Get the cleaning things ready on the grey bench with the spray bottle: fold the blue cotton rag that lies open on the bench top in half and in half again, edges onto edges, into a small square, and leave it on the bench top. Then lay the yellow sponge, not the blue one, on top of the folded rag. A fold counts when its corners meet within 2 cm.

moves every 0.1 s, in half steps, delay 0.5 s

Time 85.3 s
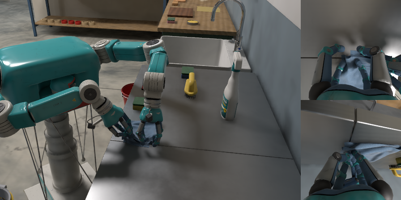C530 R485654455560580499554460575000t500497620i510500628m500506624r496500626e384629440 L504658449495594466421475444039t500527623i528500623m500475623r475500623e508607539

R503496501499500498500 L499506506t500495500i494500500m500503501r503500501
L499506506t500495500i494500500m500504501r503500501
R501498502 L500506507t500495500i494500500m500504501r503500501
R504498502 L497506507t500495500i494500499m500504500r504500500
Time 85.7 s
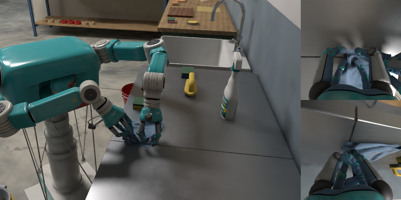C530 R485654455561579499553460574000t500497620i510500628m500506624r496500626e384630440 L503658450495594466421475444027t500521623i522500623m500481622r481500622e509607540

R503498501501500497500 L497506507t500495500i494500499m500505500r504500500
R503496501 L497506507t500495500i494500500m500505500r504500501
R502496499 L499506506t500495500r504500501
R504496502499500498500 L497508507t500494500i494500500m500500499r505500500e501498502
